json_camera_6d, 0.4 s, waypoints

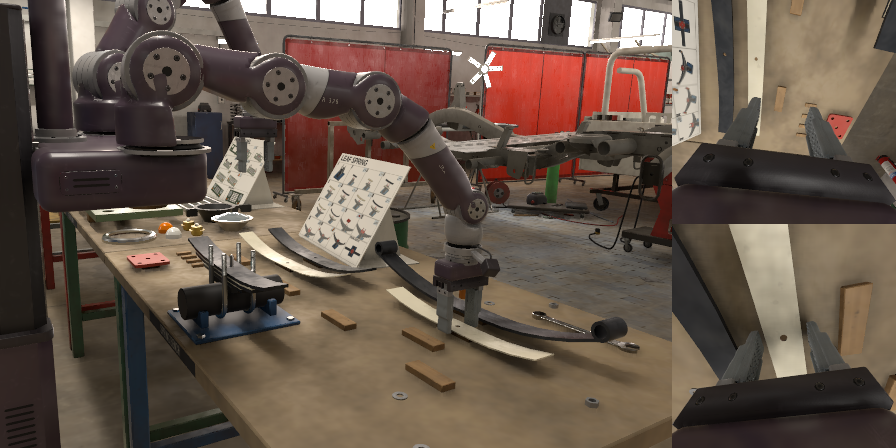R 231 186 1109, -2 98 21, -85 9 -51, 57. L -198 -141 1448, -2 98 20, -86 8 -51, 58. Base. Camera 425, 2 -98 -20
{"right": {"position": [0.231, 0.186, 1.109], "rotation": [0.521, 0.185, -0.834, -0.854, 0.091, -0.513], "gripper": 0.057}, "left": {"position": [-0.198, -0.141, 1.448], "rotation": [0.516, 0.180, -0.837, -0.856, 0.082, -0.511], "gripper": 0.058}, "base": [0.000, 0.000, 0.000]}

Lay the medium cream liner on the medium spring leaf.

{"right": {"position": [0.231, 0.186, 1.110], "rotation": [0.521, 0.184, -0.834, -0.854, 0.094, -0.512], "gripper": 0.017}, "left": {"position": [-0.199, -0.141, 1.448], "rotation": [0.516, 0.181, -0.837, -0.856, 0.081, -0.511], "gripper": 0.058}, "base": [0.000, 0.000, 0.000]}
